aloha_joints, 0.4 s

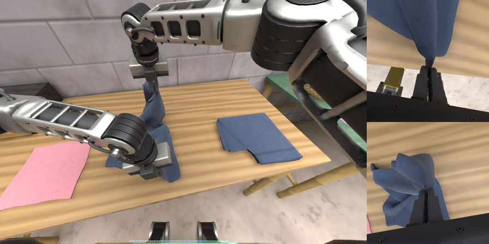R joints 106 -10 -104 56 -79 76 -125, 525 110 1046, 25 5 -97, 19 -98 0, 4. L joints 80 38 -97 139 -109 80 -67, 260 74 917, 3 -14 -99, 19 -97 14, 4. Torso joints 435. Base. Head 0 48. Camera 119 0 1306, 67 0 -74, 0 -100 0
[1.394, 0.660, -1.695, 2.421, -1.899, 1.393, -1.167, 0.04, 1.856, -0.182, -1.822, 0.982, -1.381, 1.332, -2.185, 0.03, 0.435, 0.000, 0.000, 0.000, 0.001, 0.839]

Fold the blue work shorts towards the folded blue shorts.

[1.386, 0.664, -1.701, 2.460, -1.918, 1.403, -1.123, 0.00, 1.866, -0.178, -1.817, 1.027, -1.382, 1.330, -2.157, 0.01, 0.435, 0.007, 0.000, -0.002, 0.001, 0.839]
